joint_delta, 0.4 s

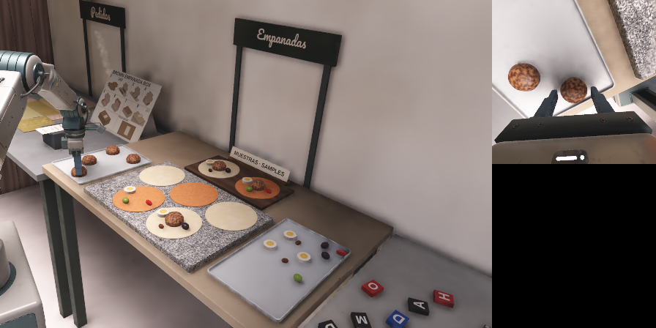R joints -55 51 0 76 0 54 71, 413 511 853, -1 0 -100, -26 -96 1, 64. Torso joints 491. Base. Camera 110 -804 1489, 57 70 -42, 80 -60 9

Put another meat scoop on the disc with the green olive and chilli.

R500511500501500488500497 B500500500
